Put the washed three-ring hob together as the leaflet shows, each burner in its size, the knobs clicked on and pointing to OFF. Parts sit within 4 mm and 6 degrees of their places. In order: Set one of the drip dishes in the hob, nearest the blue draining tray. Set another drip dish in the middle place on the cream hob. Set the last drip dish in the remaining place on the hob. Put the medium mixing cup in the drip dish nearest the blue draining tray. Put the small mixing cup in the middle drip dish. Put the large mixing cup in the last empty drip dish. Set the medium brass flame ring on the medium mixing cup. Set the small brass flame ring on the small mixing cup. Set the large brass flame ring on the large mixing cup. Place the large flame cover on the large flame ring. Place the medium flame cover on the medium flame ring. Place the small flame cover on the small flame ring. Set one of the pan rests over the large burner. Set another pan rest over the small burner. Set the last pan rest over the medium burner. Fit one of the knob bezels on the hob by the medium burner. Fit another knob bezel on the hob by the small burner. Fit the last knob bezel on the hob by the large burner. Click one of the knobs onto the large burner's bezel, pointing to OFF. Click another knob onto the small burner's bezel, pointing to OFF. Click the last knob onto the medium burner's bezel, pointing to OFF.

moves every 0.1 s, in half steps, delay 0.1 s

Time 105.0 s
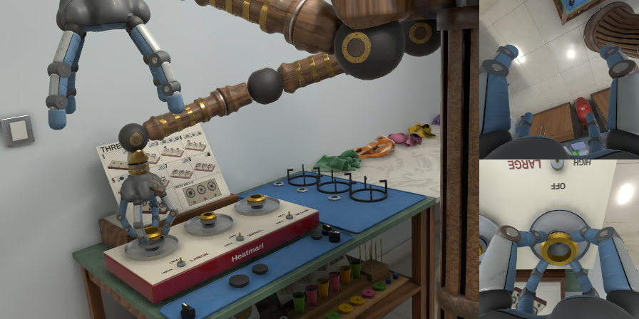C515 R421633578502600499401502511072t500455677i546500678m500547678r454499678e518538609 L453521430500600500551500586195t500610679i610500679m500390679r390500679e474464531

hold
hold
hold
hold
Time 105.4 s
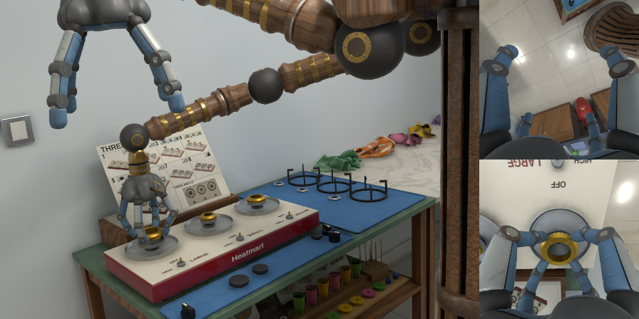C515 R421633579501600500401501511072t500455677i546500678m500547678r454499678e519538610 L453521430500600500551500586195t500610679i610500679m500390679r390500679e474464531

hold
hold
R506494502t500508498m500485495r515501495
hold
hold
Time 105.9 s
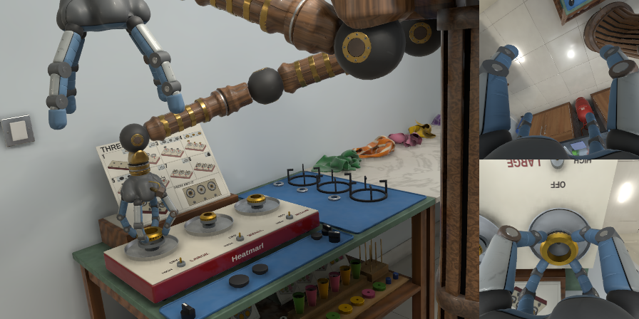C515 R421633579501600500401501511072t500455677i546500678m500547678r454499678e519538610 L453521430500600500551500586195t500610679i610500679m500390679r390500679e474464531

R504498501
R506500499
R506504499
R504508501
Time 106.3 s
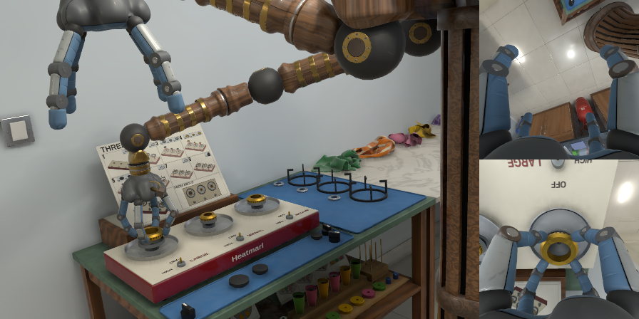C515 R422634579501600500401501511072t500455678i546500678m500547678r454499678e519539611 L453521430500600500551500586195t500610679i610500679m500390679r390500679e474464531

R504512501
R504512501
R504508501i486500495r515502495
R504502501
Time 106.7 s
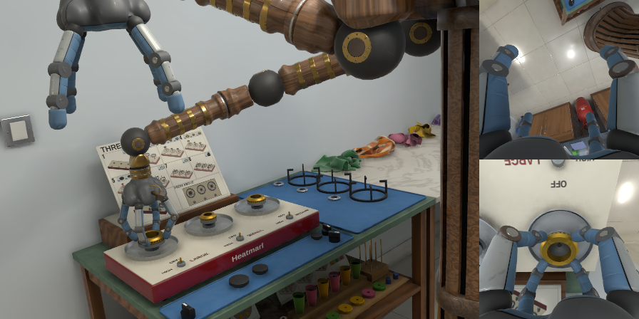C515 R422637579501600500401501511072t500455678i546500678m500547678r454499678e519540609 L453521430500600500551500586195t500610679i610500679m500390679r390500679e474464531

hold
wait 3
R506496499t500504499i493500498m499492498r508501498
R506494499t500501500i499500500m500499500r501500500
Rt500499500i501500500m500501500r499500500
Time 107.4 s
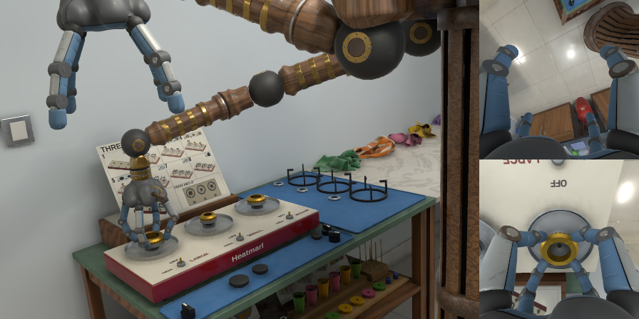C515 R422637579501600500401501511072t500454678i546500678m501547678r454500678e519541609 L453521430500600500551500586195t500610679i610500679m500390679r390500679e474464531

Rt500498500i501500500m500502500r498500500
Rt500498500i502500500m500502500r498500500
Rt500497500i503500500m500502500r497500500
Rt500497500i504500500m500503500r497500500
Rt500497500m500503500r497500500
R504494501t500502500i498500500m499498500r503500500
R510474498t500507500i492500500m499494500r505500500
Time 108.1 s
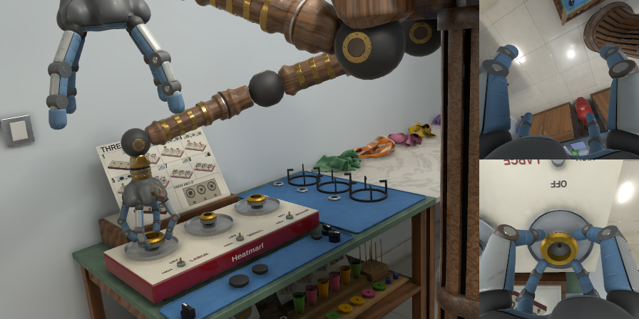C515 R422637579501600500401501511082t500449678i551500678m501551679r449500679e519540609 L453521430500600500551500586195t500610679i610500679m500390679r390500679e474464531

R519456492t500509500i491500500m500490500
R541454482t500502500i496500500m500495499r505500499e510482544
R565466471t500500501m500499500r501500500e516484557
R581482461t500502501i498500501m500498501r504500501e521494556
